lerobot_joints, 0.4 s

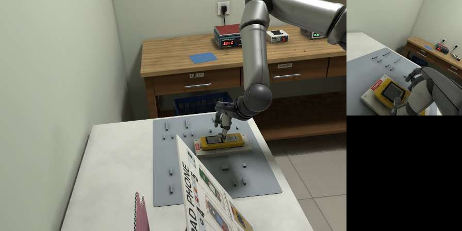R joints 121 49 29 128 56 86 9, 422 -276 880, 43 -7 -90, -16 -99 0, 28, tips 13 11 91, 13 67 91, 6 37 62, -8 34 55. Torso joints 778. Base. Camera 696 491 1418, -16 -85 -50, -97 24 -9
{"j1.pos": 120.6, "j2.pos": 49.3, "j3.pos": 28.7, "j4.pos": 127.7, "j5.pos": 56.3, "j6.pos": 85.7, "j7.pos": 9.0, "grip.pos": 35, "thumb_x.pos": 13.1, "thumb_y.pos": 11.3, "thumb_z.pos": 90.9, "index_x.pos": 13.0, "index_y.pos": 67.0, "index_z.pos": 91.4, "middle_x.pos": 5.6, "middle_y.pos": 36.6, "middle_z.pos": 61.8, "ring_x.pos": -8.1, "ring_y.pos": 33.6, "ring_z.pos": 55.0, "t1.pos": 778.4, "forward.pos": 0.0, "left.pos": 0.0, "turn_left.pos": 0.0}

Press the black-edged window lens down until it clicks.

{"j1.pos": 118.4, "j2.pos": 47.2, "j3.pos": 30.6, "j4.pos": 121.3, "j5.pos": 63.8, "j6.pos": 82.9, "j7.pos": 1.2, "grip.pos": 22, "thumb_x.pos": 13.3, "thumb_y.pos": 18.2, "thumb_z.pos": 90.0, "index_x.pos": 13.5, "index_y.pos": 60.8, "index_z.pos": 90.6, "middle_x.pos": 5.6, "middle_y.pos": 36.6, "middle_z.pos": 60.8, "ring_x.pos": -8.1, "ring_y.pos": 33.6, "ring_z.pos": 54.0, "t1.pos": 778.4, "forward.pos": -0.1, "left.pos": 0.1, "turn_left.pos": 0.0}
